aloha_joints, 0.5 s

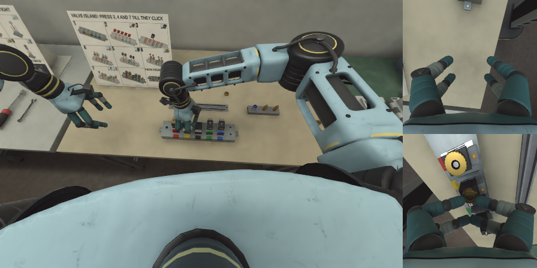R joints 87 10 -100 98 -91 89 -64, 365 13 93, -7 -14 -99, 89 -46 0, 13, tips 19 -14 109, 19 15 109, -19 6 108, -19 -6 108. L joints 100 87 -101 119 101 -82 31, 388 322 166, 0 -22 -98, -100 2 0, 58, tips 19 37 131, 19 -37 131, -19 -36 131, -19 37 131. Torso joints 716. Base. Camera 111 -4 572, 39 -4 -92, -9 -100 0
[1.749, 1.512, -1.760, 2.083, 1.758, -1.439, 0.535, 0.52, 0.019, 0.037, 0.131, 0.019, -0.037, 0.131, -0.019, -0.036, 0.131, -0.019, 0.037, 0.131, 1.515, 0.175, -1.737, 1.713, -1.584, 1.546, -1.118, 0.12, 0.019, -0.014, 0.109, 0.019, 0.015, 0.109, -0.019, 0.006, 0.108, -0.019, -0.006, 0.108, 0.716, 0.000, 0.000, 0.000]

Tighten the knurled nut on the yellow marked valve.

[1.748, 1.510, -1.760, 2.080, 1.758, -1.439, 0.533, 0.52, 0.019, 0.037, 0.131, 0.019, -0.037, 0.131, -0.019, -0.036, 0.131, -0.019, 0.037, 0.131, 1.456, 0.213, -1.686, 1.711, -1.541, 1.459, -0.038, 0.00, 0.019, -0.010, 0.107, 0.019, 0.009, 0.106, -0.019, 0.003, 0.105, -0.019, -0.002, 0.105, 0.715, 0.000, 0.000, 0.000]
